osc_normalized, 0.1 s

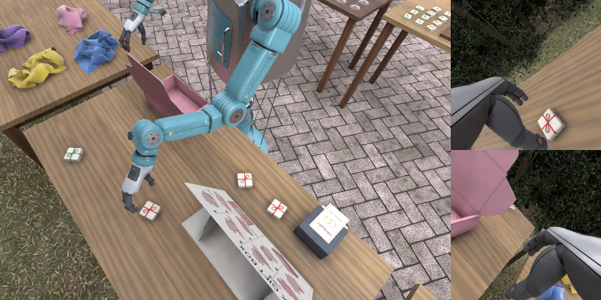R 413 -265 940, 13 6 -99, 89 43 14, 72, tips 15 3 124, 21 90 126, 4 91 125. L 569 428 892, -8 10 -99, -80 -60 0, 77, tips 15 -1 124, 21 -92 125, 4 -92 125. Base. Camera 498 827 1669, -26 -49 -83, -91 41 4

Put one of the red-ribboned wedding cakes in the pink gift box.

[0.000, 0.000, 0.000, 0.000, 0.000, 0.000, -0.51, 0.000, 0.000, 0.000, 0.000, 0.000, 0.000, 0.000, 0.000, 0.000, 0.003, 0.006, -0.003, 0.002, 0.005, 0.011, -0.60, 0.000, 0.000, 0.000, 0.000, 0.000, 0.000, 0.000, 0.000, 0.000, 0.000, 0.000, 0.000]
